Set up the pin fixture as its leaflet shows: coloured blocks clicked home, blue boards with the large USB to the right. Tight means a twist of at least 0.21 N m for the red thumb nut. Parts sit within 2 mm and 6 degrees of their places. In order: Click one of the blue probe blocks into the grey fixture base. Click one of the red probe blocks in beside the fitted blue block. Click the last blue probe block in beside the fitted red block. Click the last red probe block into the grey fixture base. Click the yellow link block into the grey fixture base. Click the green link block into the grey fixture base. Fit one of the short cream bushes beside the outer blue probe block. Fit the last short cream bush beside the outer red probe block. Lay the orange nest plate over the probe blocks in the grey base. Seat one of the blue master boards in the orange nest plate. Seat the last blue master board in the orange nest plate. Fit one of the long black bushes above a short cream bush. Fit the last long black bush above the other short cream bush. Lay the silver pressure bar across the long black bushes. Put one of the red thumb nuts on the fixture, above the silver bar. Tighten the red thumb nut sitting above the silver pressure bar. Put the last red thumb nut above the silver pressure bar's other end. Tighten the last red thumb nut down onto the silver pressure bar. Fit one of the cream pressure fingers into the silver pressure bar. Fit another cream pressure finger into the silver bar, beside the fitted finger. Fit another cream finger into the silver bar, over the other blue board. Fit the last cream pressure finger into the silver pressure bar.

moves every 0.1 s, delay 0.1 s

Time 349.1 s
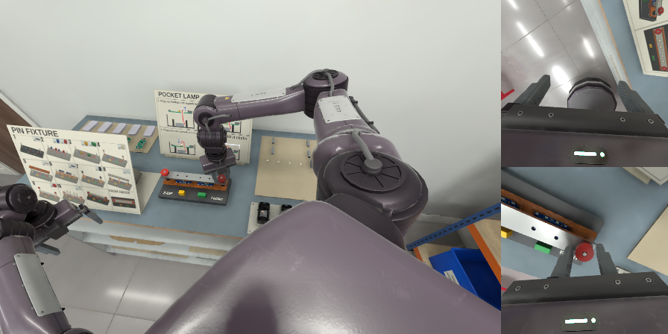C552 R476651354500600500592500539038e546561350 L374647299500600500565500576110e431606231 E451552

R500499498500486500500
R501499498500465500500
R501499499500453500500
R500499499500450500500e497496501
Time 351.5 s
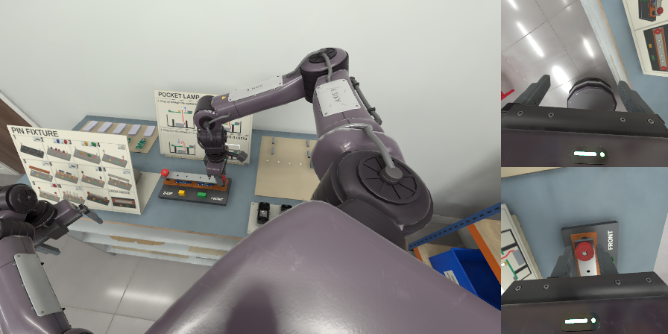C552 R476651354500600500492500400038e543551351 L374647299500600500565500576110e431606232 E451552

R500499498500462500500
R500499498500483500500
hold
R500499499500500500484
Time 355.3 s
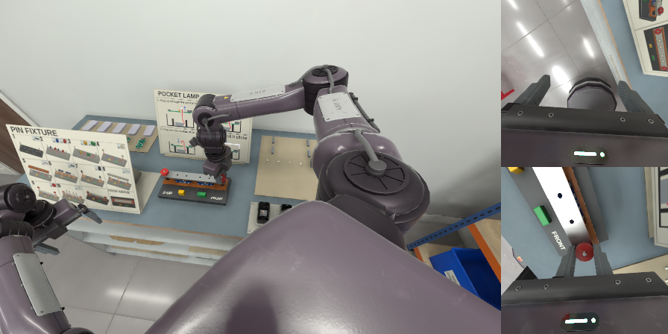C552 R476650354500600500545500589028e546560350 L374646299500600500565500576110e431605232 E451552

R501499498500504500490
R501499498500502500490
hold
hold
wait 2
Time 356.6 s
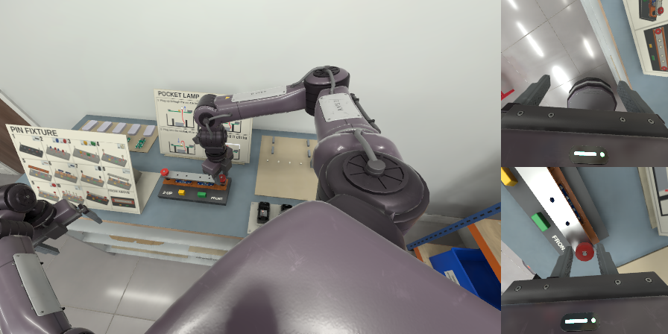C552 R476650353500600500554500584038e546560350 L374646299500600500565500576110e431606232 E451552

hold
hold
hold
R503490500e498491501
R509483501500500500492e506487500
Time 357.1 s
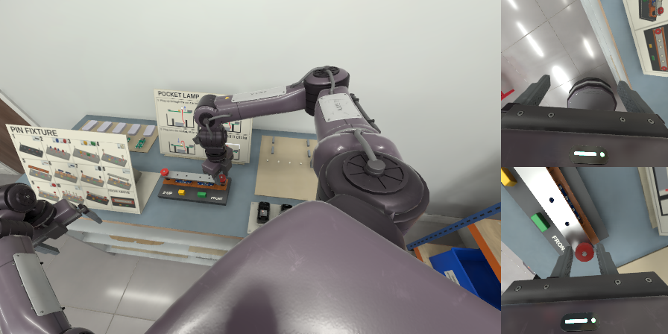C552 R477650354500600500554500584038e547558350 L374647299500600500565500576110e431605232 E451552

R521484505500499500500e517489498
R534489509500497500500
R544494512500496500500
R550498514500495500500
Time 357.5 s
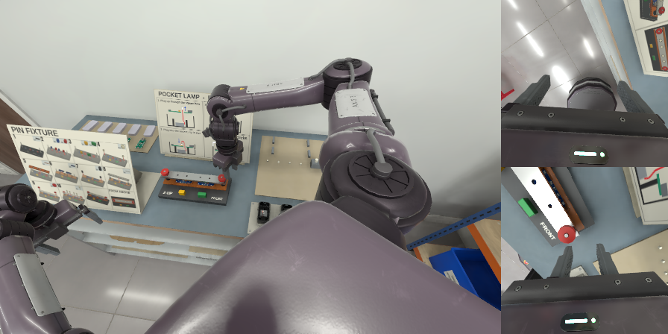C552 R487645357500600500551500586037e555555349 L374647299500600500565500576110e431606232 E451552

R553500515500494500500
R552501515500492500500
R552501514500492499500
R552501514501492499500
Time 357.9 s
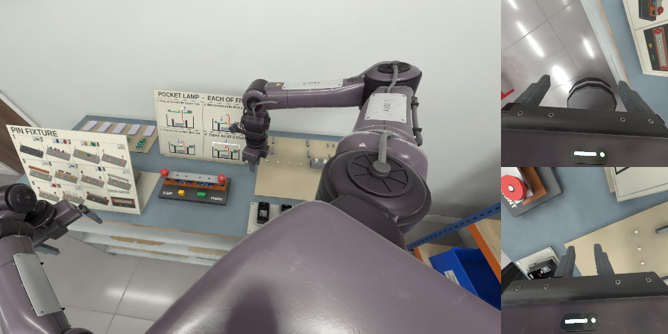C552 R513646365500600499541501591030e577553339 L374647299500600500565500576110e430606232 E451552

R552501515501491500500
R553502515500491500500
R553502515500491500500
R553501515500491500500e518498483
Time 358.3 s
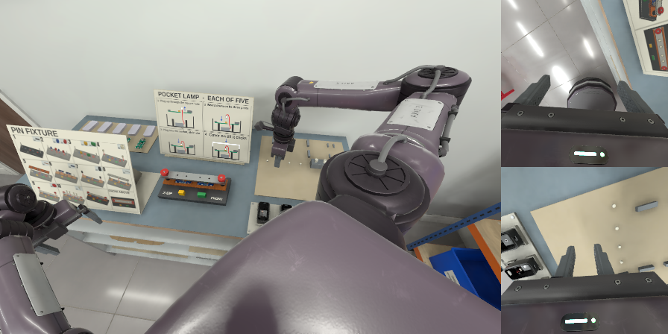C552 R536647372500600500528500596030e590551328 L374647299500600500565500576110e430605232 E451552

R552501515501492499500e515500484
R551501515501493499500
R551502515500493500500
R549504514500494500500
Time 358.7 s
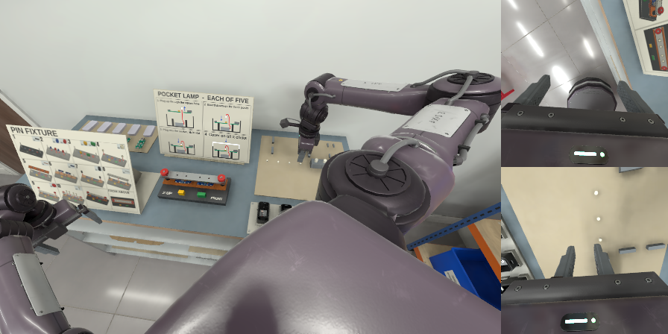C552 R556647378500600500518500598030e595550323 L374647299500600500565500576110e430605232 E451552

R543507512501496500500
R535511509
R521513505
R508514501
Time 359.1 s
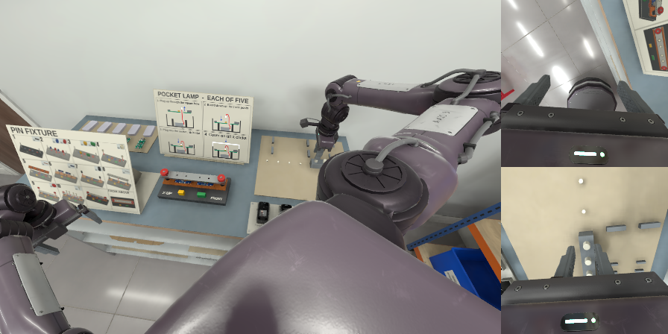C552 R573652383500600500513500599030e596548320 L373647299500600500565500576110e430605232 E451552

R501508500500499499500
R500502499
hold
hold
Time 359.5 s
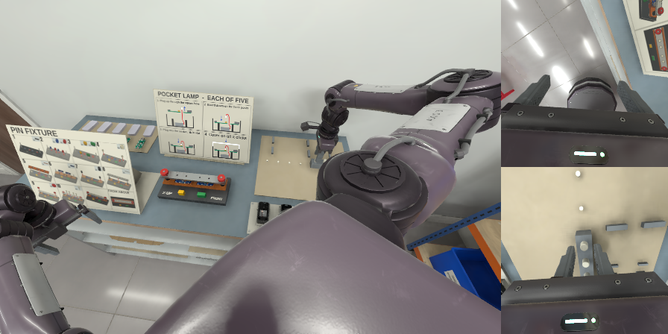C552 R574655384500600500512500599030e595549322 L373647299500600500565500576110e430605232 E451552

hold
hold
R500505499
R500510498500501500500
R500512498
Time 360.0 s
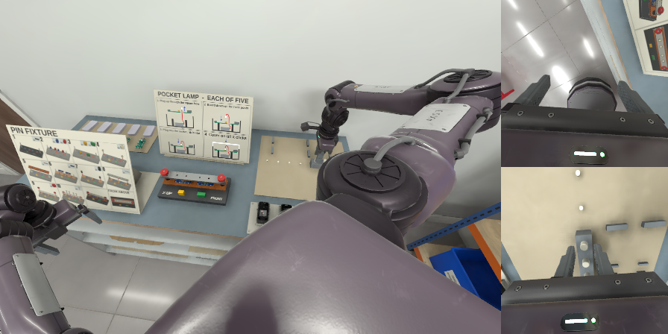C552 R574656384500600500512500599030e594549323 L374647299500600500565500576110e430605232 E451552

R499510499
R500506498
hold
hold
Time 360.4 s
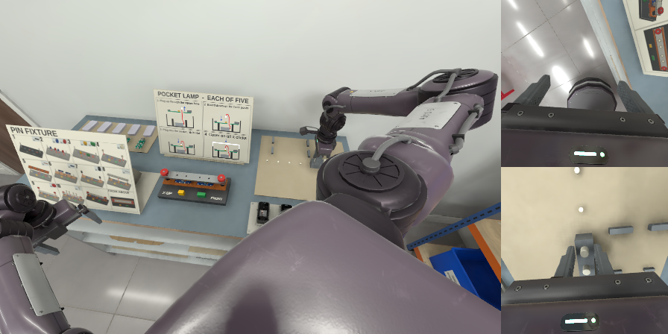C552 R574661384500600500513500599030e593549324 L374647299500600500565500576110e430605232 E451552

R500498499501500500470
hold
hold
hold
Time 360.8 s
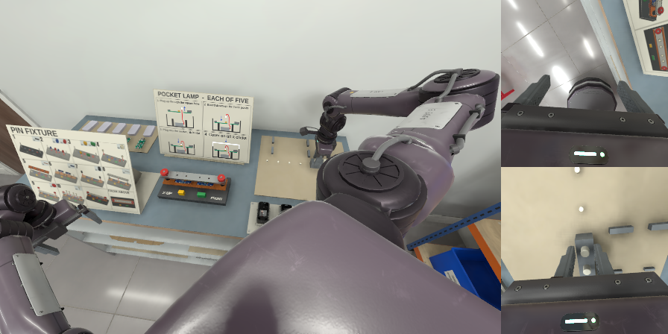C552 R574661384500600500513500599030e593549324 L374647299500600500565500576110e430605232 E451552

hold
hold
hold
hold
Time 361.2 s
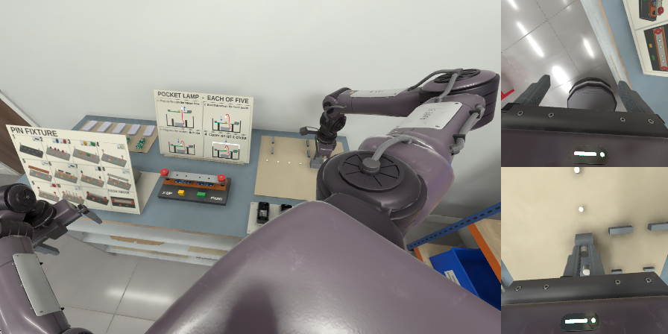C552 R574661384500600500513500599012e593549324 L374647299500600500565500576110e430605232 E451552

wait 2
R500490499
R500479499e504501495
R500469498e506502491
R497465497
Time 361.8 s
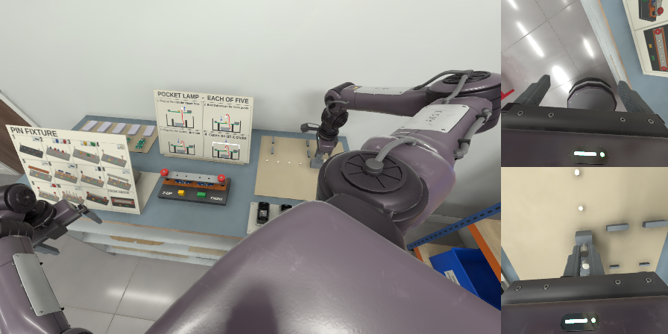C552 R574655384500600500513500599012e595549322 L374647299500600500565500576110e430605231 E451552

R481468495
R463476492
R452485491
R449491490
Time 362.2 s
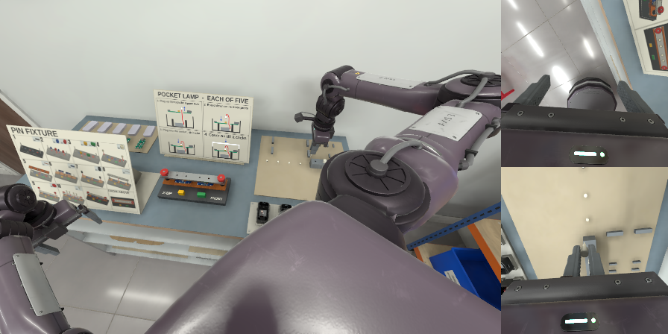C552 R560642381501600501513499599012e596549321 L373647299500600500565500576110e430605232 E451552

R449494490
R449495489
R448496489
R449496489
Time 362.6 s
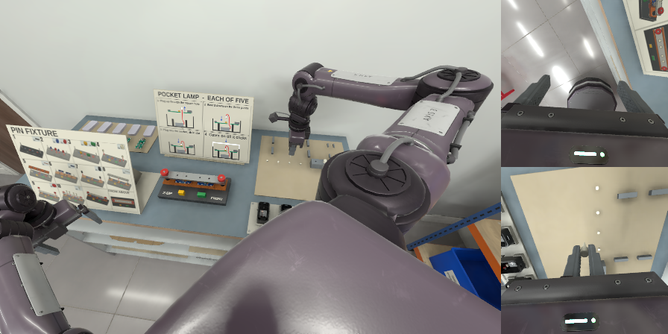C552 R541641378501600500513499599012e591550326 L374647299500600500565500576110e430605232 E451552

R449496490
R448496489
R448496489
R449495490500500501500
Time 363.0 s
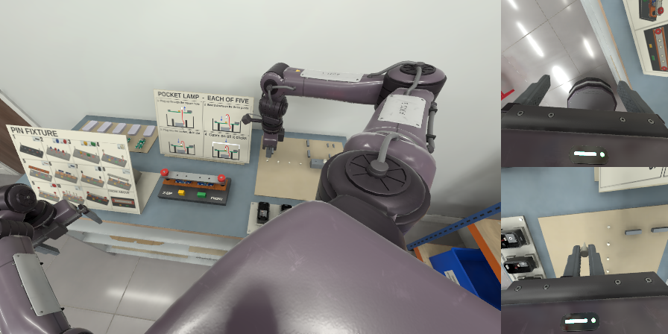C552 R515639373501600500513500599012e577553339 L374647299500600500565500576110e430605232 E451552

R449495490
R448496489e459502520
R448496489500499500500e454497519
R448495490e452491516
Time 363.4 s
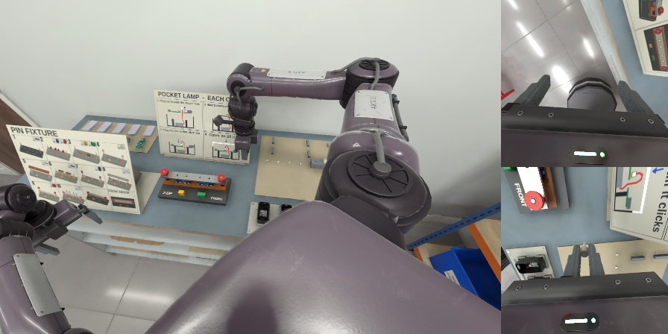C552 R495638370500600500513500599012e565554345 L374647299500600500565500576110e430606231 E451552

R448495489e450486512 Le497495501
R449495489e449483508
R449495489e447480504
R449495489e443479499
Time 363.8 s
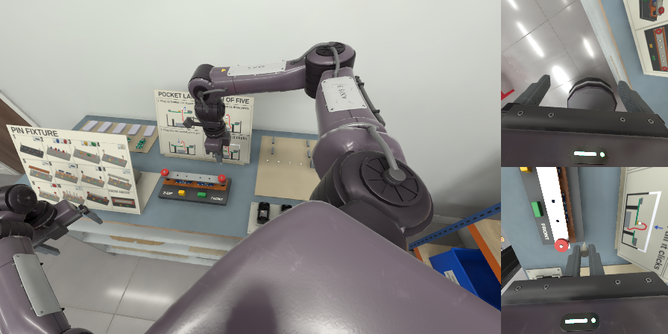C552 R469636365500600500513500599012e539546351 L374647299500600500565500576110e431605232 E451552

R449495490e444483495
R449496490e447495492
R450498489e446501488
R453501489
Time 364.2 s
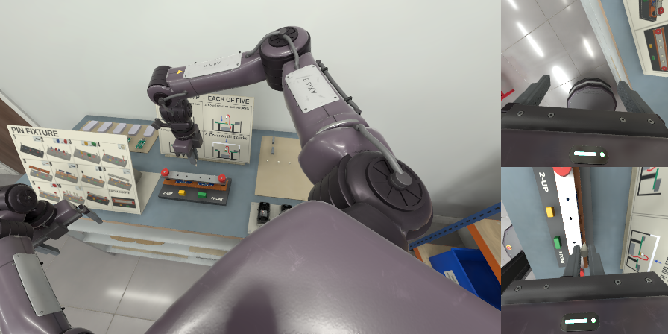C552 R450635362500600500513500599012e521542349 L374647299500600500565500576110e431605232 E451552

R459504491
R469509493
R483514495
R495514498
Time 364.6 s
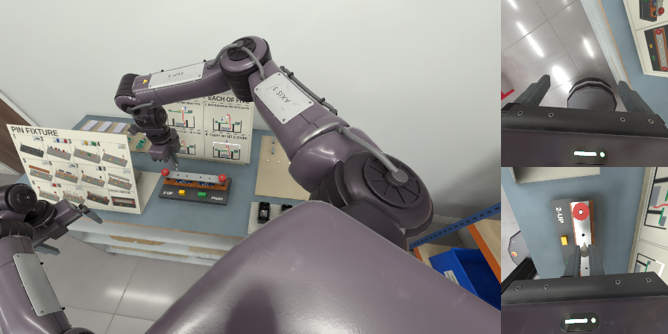C552 R433638359500600500513500599012e504544343 L375647299500600500565500576110e432605232 E451552

R501509499
hold
hold
hold
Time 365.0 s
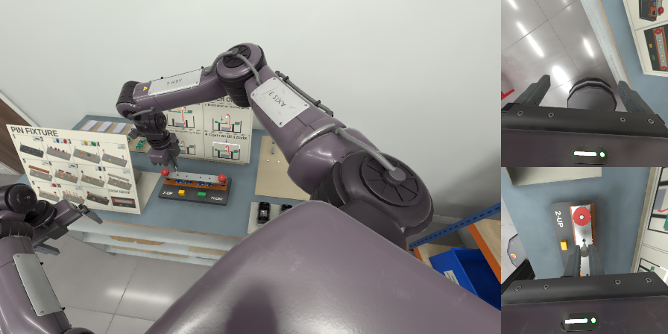C552 R433642359500600500513500599012e501547342 L374647299500600500565500576110e431606232 E451552

hold
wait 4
R502501498
R502504498
R501504498
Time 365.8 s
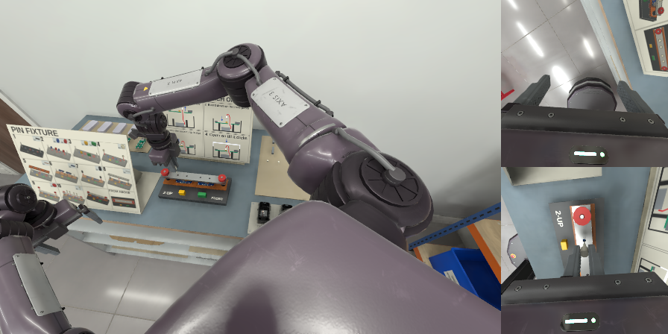C552 R433642359500600500513500599012e502547342 L374647299500600500565500576110e431606232 E451552

R500502499
R500503499
R501505499
hold
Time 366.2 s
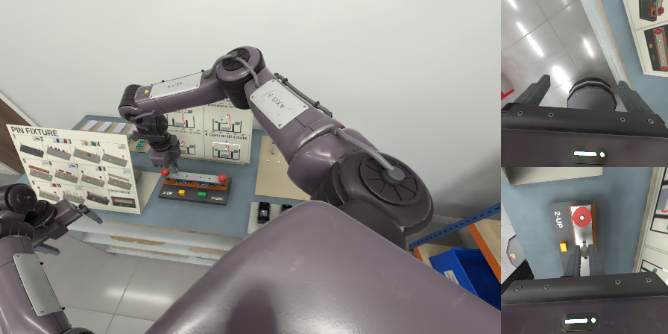C552 R433645359500600500513500599012e501548342 L374647299500600500565500576110e431605232 E451552

hold
R501499498
hold
R501500498
R501504499
R501509499
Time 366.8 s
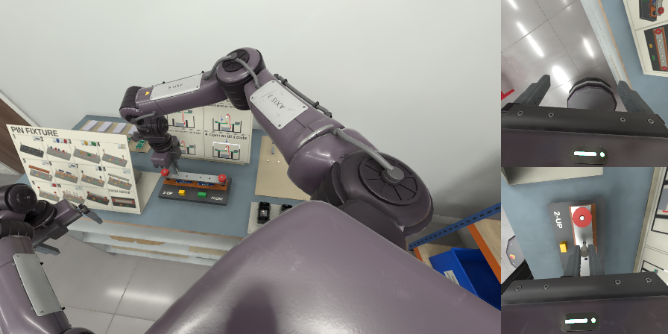C552 R433645359500600500513500599012e501549342 L374647299500600500565500576110e431606232 E451552

R501511499
R501511499
R501508499
R501506498
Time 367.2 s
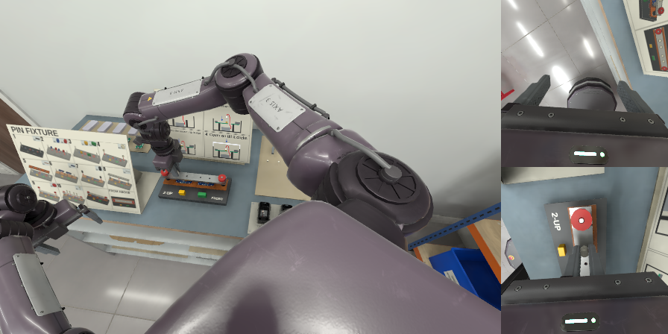C552 R433650359500600500513500599012e500551342 L374647299500600500565500576110e431605232 E451552

hold
hold
hold
R501499499500500500510
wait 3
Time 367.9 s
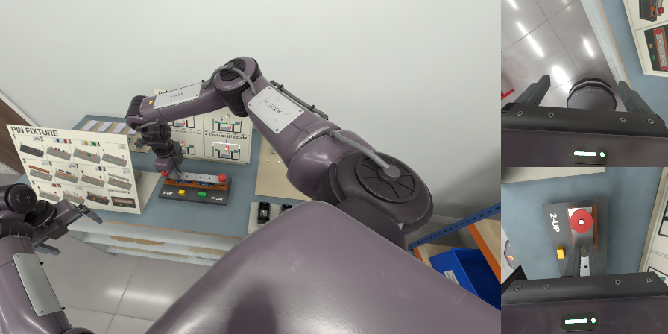C552 R433651359500600500513500599012e500552342 L374647299500600500565500576110e431605232 E451552

hold
hold
hold
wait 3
R504490499
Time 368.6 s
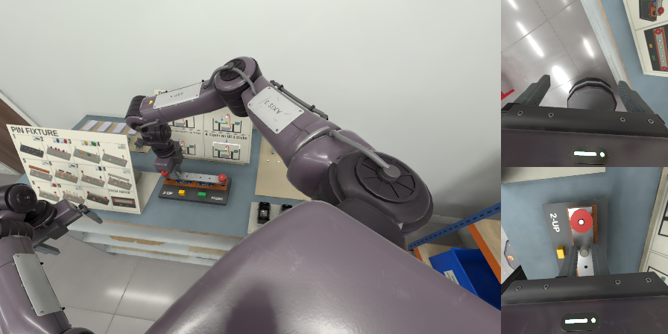C552 R433651359500600500513500599022e500552342 L374647299500600500565500576110e431605232 E451552

R510482500500500500508
R523482502
R536488504e531489513
R547493506e540489514
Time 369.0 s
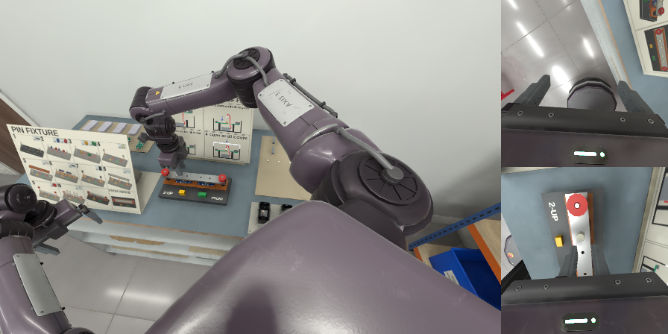C552 R442644360500600500513500599022e510547346 L374646299500600500565500576110e432605232 E451552

R553497507
R555499508
R555501507
R554500507
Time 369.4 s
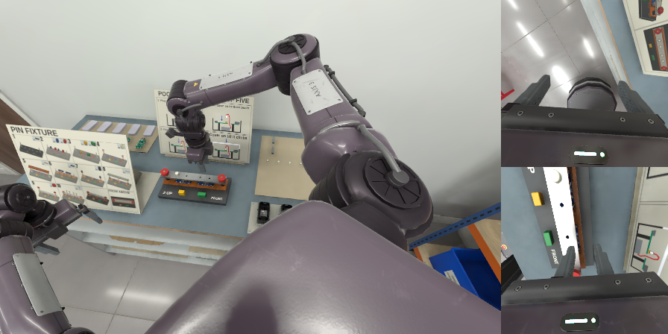C552 R465644364500600500513500599030e533545351 L374646299500600500565500576110e431605232 E451552

R555500507
R555501507
R555501507
R555501508e542503489
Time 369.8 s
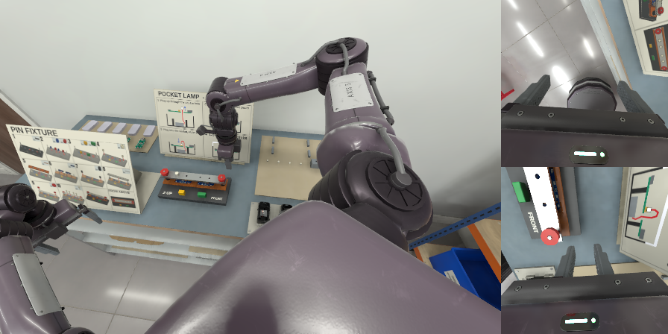C552 R489645368500600500513500599030e555547348 L374646299500600500565500576110e431605232 E451552

R555500508
R554500507
R555501507
R555500508
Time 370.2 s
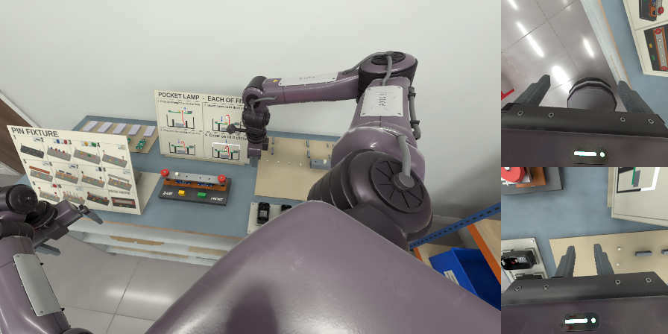C552 R510647371500600500512500599030e571550343 L374647299500600500565500576110e430605232 E451552

R554501507
R554501507
R555500508
R555500507
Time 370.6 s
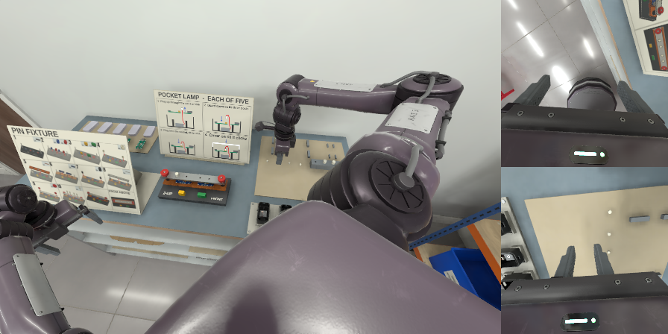C552 R534647375499600500513500599030e587554331 L374647299500600500565500576110e430605232 E451552

R554501507
R554501507e515495483
R554500508
R554501508
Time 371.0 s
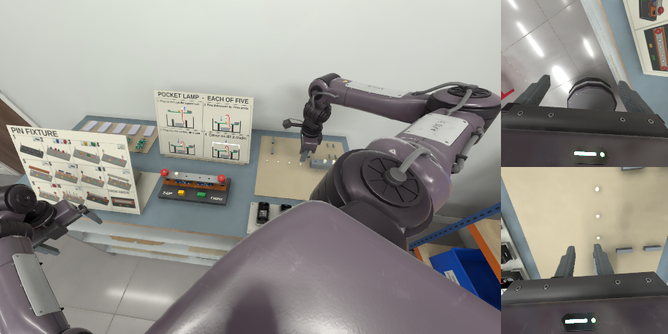C552 R561647379500600500513500599030e597554319 L374647299500600500565500576110e430605232 E451552

R551503507e506493494
R545507505e502491498
R536510504e499497501
R522513502
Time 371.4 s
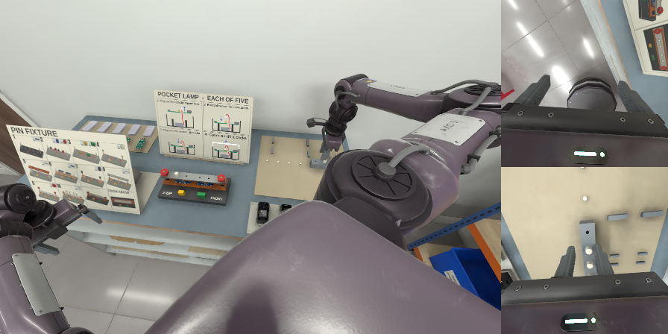C552 R579650382500600500513500599030e599552316 L373647299500600500565500576110e430605232 E451552

R509514501
R502509500
hold
hold
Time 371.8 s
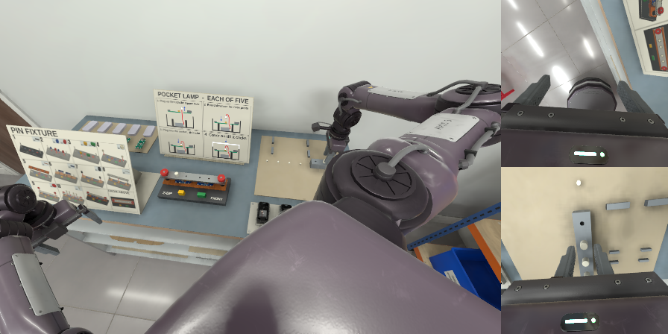C552 R583655383500600500513500599030e598552317 L373647299500600500565500576110e430605232 E451552

hold
hold
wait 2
R499499498
hold
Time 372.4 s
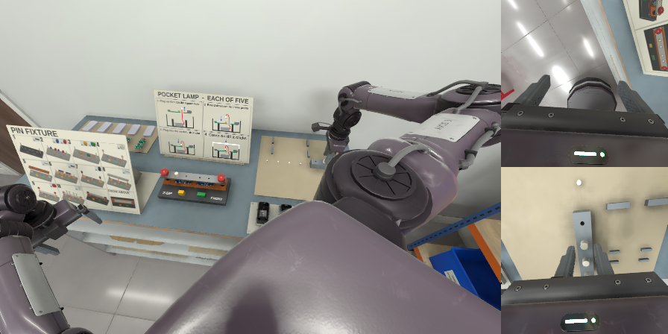C552 R583655383500600500513500599030e598552317 L373647299500600500565500576110e430605232 E451552

hold
hold
R500504499
R500510499
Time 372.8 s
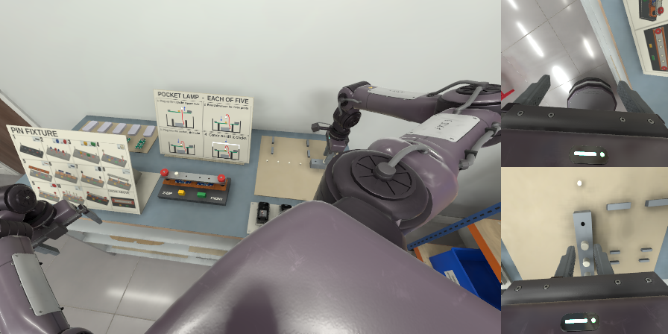C552 R583656383500600500513500599030e598552318 L373647299500600500565500576110e430605232 E451552

R500512499
R500511499
R500506499
hold
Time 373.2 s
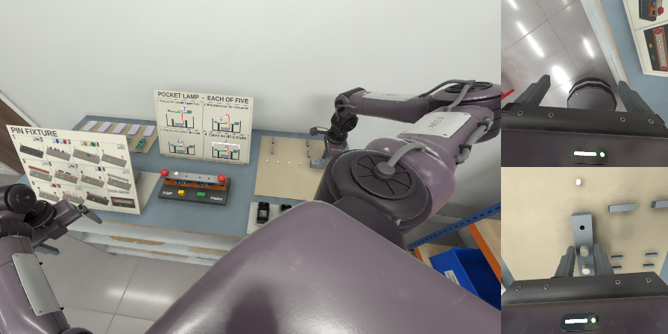C552 R583661383500600500513500599030e596552320 L373647299500600500565500576110e430605232 E451552

hold
R500498498500501500470
hold
R500499499
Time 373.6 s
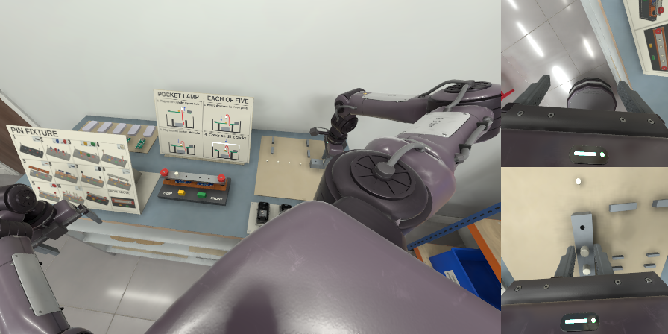C552 R583661383500600500513500599030e597552320 L373647299500600500565500576110e430605232 E451552

hold
hold
hold
hold
